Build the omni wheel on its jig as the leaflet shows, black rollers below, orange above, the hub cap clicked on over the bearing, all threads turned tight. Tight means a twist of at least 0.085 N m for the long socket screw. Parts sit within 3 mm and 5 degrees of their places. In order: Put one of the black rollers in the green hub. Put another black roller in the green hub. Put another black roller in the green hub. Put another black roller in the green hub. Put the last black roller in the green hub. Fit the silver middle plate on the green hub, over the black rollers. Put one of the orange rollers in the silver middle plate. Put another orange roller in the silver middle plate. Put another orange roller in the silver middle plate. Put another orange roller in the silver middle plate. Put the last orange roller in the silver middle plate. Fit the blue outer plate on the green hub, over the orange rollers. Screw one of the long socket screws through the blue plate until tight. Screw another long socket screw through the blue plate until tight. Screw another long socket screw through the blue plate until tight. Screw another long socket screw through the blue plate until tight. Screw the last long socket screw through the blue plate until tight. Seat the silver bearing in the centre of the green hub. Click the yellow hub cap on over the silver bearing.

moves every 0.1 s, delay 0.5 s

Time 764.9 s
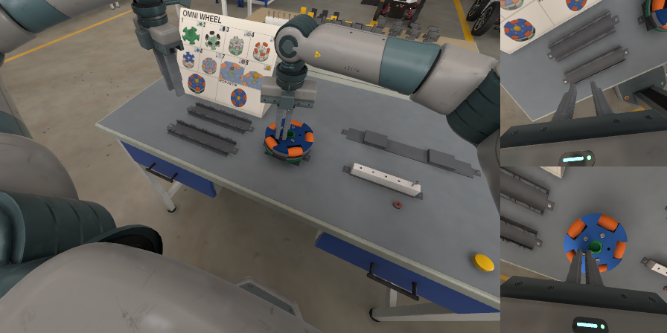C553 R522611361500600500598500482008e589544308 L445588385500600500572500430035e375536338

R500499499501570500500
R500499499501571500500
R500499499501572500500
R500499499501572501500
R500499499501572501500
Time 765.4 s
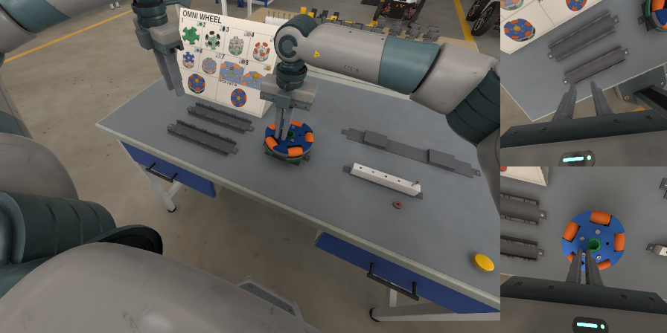C553 R522611361500600500587500451008e589544308 L445588385500600500572500430035e375536338

R500499499501572501500e499494500
R500499499501572500500
R500499499500572500500
R500498499500572500500
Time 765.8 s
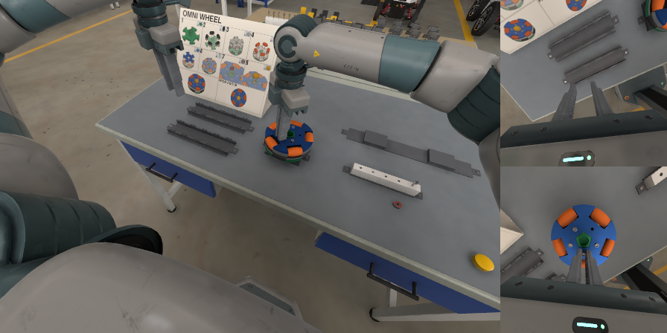C553 R522611361501600500521500402008e589543308 L445588385500600500572500430035e375536338

R500498499501572500500
R500498499501571500500
R500498499501571500500
R500498499501572500500
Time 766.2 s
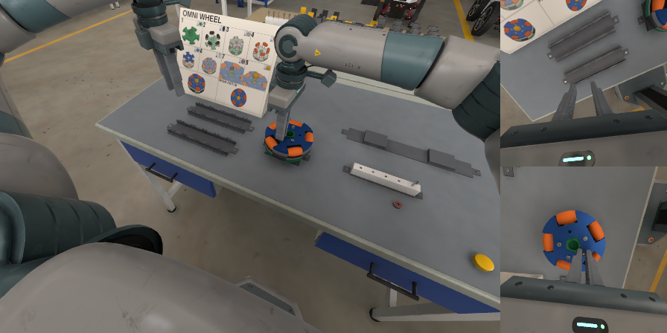C553 R522611361500600500441500420008e589541308 L445588385500600500572500430035e375536338

R500498499500572500500
R500498498500572500500
R500499498500566500500
R500499498501547500500
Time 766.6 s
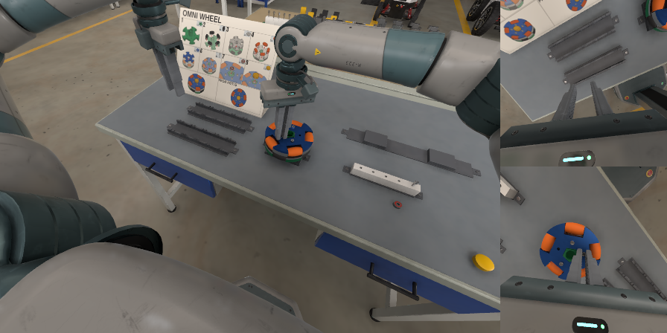C553 R522611361500600500400500491008e589539308 L445588385500600500572500430035e375536338

hold
hold
hold
hold
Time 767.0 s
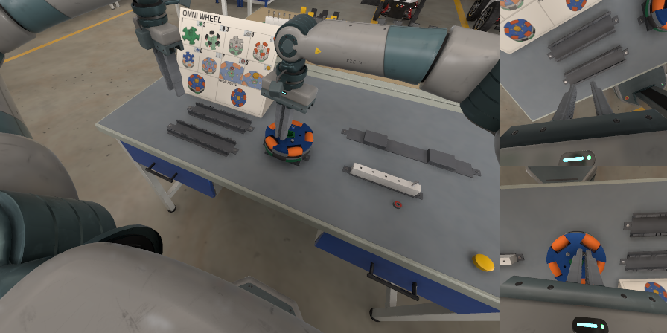C553 R522611361500600500427500568008e588537307 L445588385500600500572500430035e375536338

hold
hold
R501498498
hold
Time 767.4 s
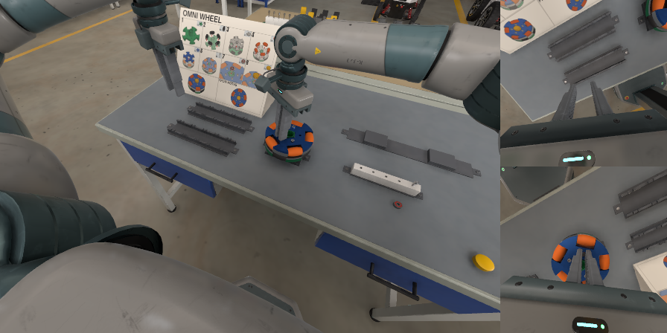C553 R522611361500600500451500587008e589535307 L445588385500600500572500430035e375536338

hold
R502498498500523500500
R502498498500544500500
R502498498500544500500
R501499498500527500500
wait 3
R501498498500522500500
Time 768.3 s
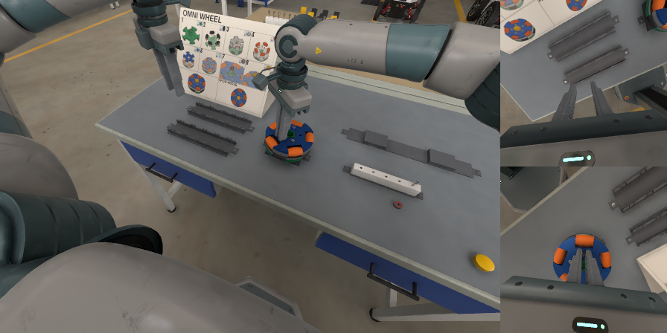C553 R522611361500600500470500595009e589535307 L445588385500600500572500430035e376536338

R501498498500541500500
R501498498500540500500
hold
hold
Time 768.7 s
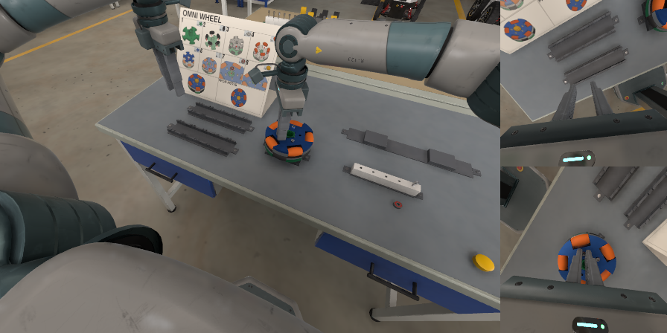C553 R522611361500600500493500600008e589534307 L445588385500600500572500430035e376536338

R500499498
hold
hold
R500499498500501500514
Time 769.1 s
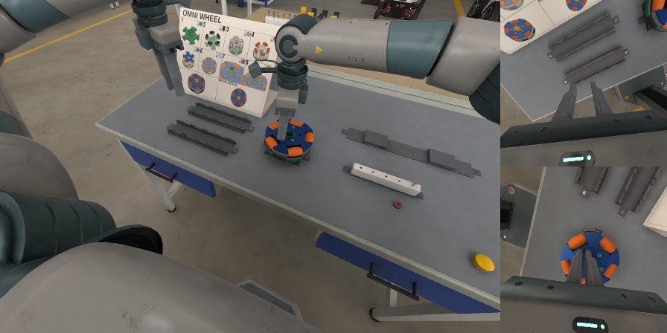C553 R522611361500600500526500597008e588533307 L445588385500600500572500430035e375536338

hold
hold
hold
hold
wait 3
